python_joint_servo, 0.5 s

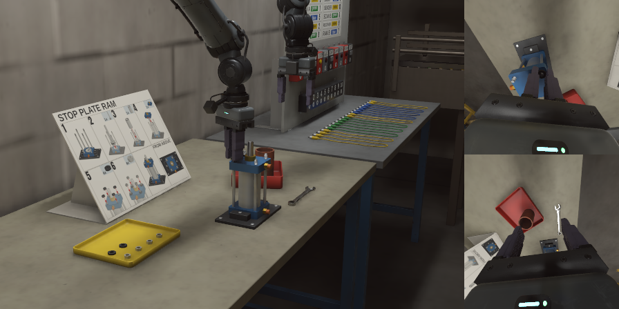R joints 82 63 -124 122 -56 -23 52, 303 -311 255, 0 0 -100, -100 0 0, 76. L joints 69 9 -120 91 -58 -21 56, 333 27 166, 0 0 -100, 90 -43 0, 16. Torso joints 713. Base. Camera -311 1336 564, 43 -86 -26, -89 -45 1
right.servo_j([1.433, 1.099, -2.157, 2.124, -0.969, -0.407, 0.914])
right.gripper.move(0.076)
left.servo_j([1.208, 0.153, -2.087, 1.588, -1.004, -0.368, 0.983])
left.gripper.move(0.016)
torso.move(0.713)
base.move(0.000, 0.000, 0.000)

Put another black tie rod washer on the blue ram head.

left.servo_j([1.197, 0.148, -2.092, 1.570, -0.993, -0.370, 0.970])
left.gripper.move(0.031)
